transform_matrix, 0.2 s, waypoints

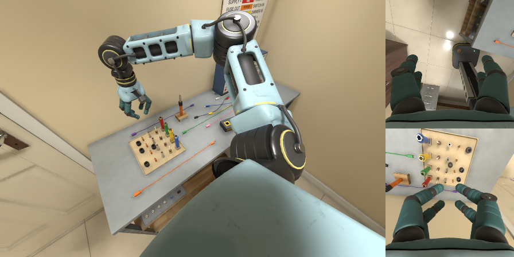R 514 -231 266, 8 -1 -100, 11 99 0, 20, tips 19 -18 130, 19 18 130, -19 18 130, -19 -18 130. L 391 270 327, 0 0 -100, 0 -100 0, 112, tips 19 66 131, 19 -66 131, -19 -66 131, -19 66 131. Base. Head -52 50. Camera 102 -60 619, 40 -51 -76, -78 -62 0
right matrix: -0.991 0.109 0.076 0.514 0.108 0.994 -0.009 -0.231 -0.077 -0.001 -0.997 0.266; gripper: 0.020; thumb: 0.019 -0.018 0.130; index: 0.019 0.018 0.130; middle: -0.019 0.018 0.130; ring: -0.019 -0.018 0.130
left matrix: 1.000 0.001 -0.002 0.391 0.001 -1.000 -0.001 0.270 -0.002 0.001 -1.000 0.327; gripper: 0.112; thumb: 0.019 0.066 0.131; index: 0.019 -0.066 0.131; middle: -0.019 -0.066 0.131; ring: -0.019 0.066 0.131
base: 0.000 0.000 0.000
head: -0.901 0.864

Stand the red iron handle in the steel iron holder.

right matrix: -0.985 0.133 0.107 0.529 0.132 0.991 -0.018 -0.258 -0.109 -0.003 -0.994 0.249; gripper: 0.030; thumb: 0.019 -0.023 0.131; index: 0.019 0.023 0.131; middle: -0.019 0.023 0.131; ring: -0.019 -0.023 0.131
left matrix: 1.000 0.001 -0.003 0.391 0.001 -1.000 0.000 0.270 -0.003 0.000 -1.000 0.327
head: -0.899 0.865
